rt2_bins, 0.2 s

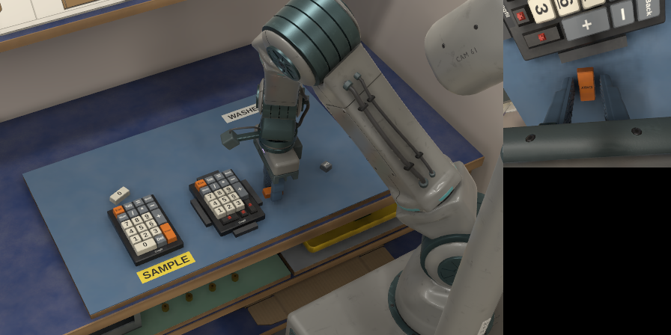R 444 66 30, 1 0 -100, 98 -21 1, 28. Camera -366 642 1104, 58 -38 -72, -52 -85 3

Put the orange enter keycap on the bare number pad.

0 128 128 128 128 128 128 255
